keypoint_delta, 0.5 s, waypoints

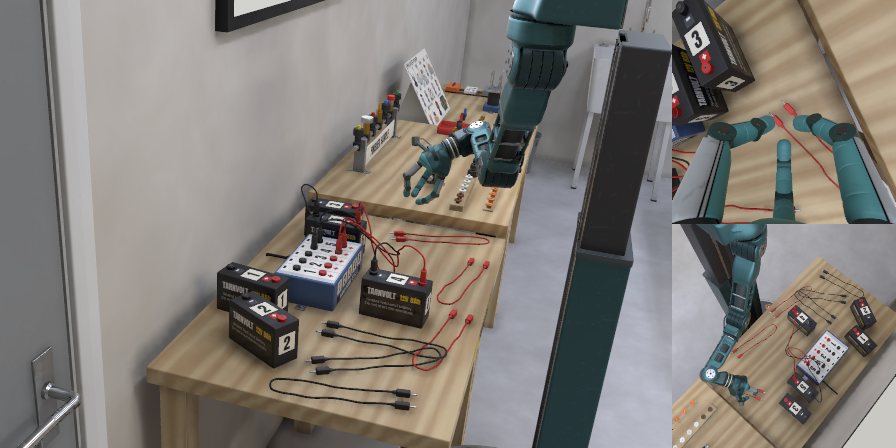R 268 759 2023, -42 90 8, 88 39 28, 26, tips 0 -21 152, 18 11 153, -19 11 152. Base. Camera 888, 3 39 92, 100 -6 0

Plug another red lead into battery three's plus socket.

R504578505496496496487496490t500500500i501500500m500500500 B500500500
